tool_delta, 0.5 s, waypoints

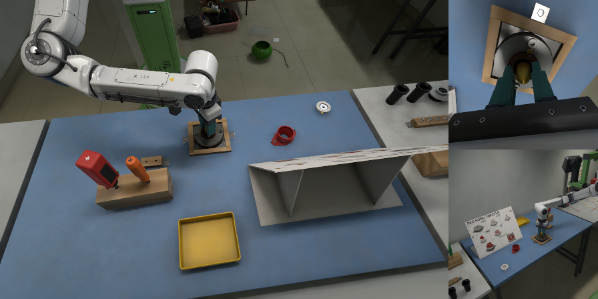R -58 580 438, 0 100 0, -59 0 81, 28. Base. Camera 638, -1 85 52, 100 1 0

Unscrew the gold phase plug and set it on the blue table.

R499500500500500534472 B500500500
